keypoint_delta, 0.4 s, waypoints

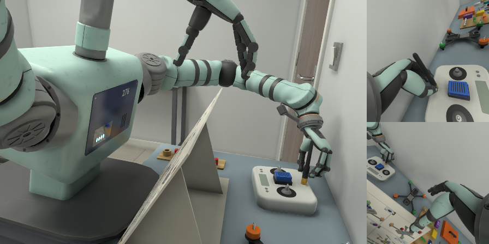R 42 45 396, -8 100 3, 96 9 -28, 81, tips 13 -10 103, 18 89 104, 3 90 105. L 330 329 621, -32 93 -19, -52 -1 85, 20, tips 13 -23 104, 20 -56 106, 5 -55 105. Base. Camera 402, 1 32 95, 100 -4 0

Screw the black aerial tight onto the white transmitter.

R499500500501500501501500501 L474499520526501443568501481t500501500i500500500m500499500 B500500500
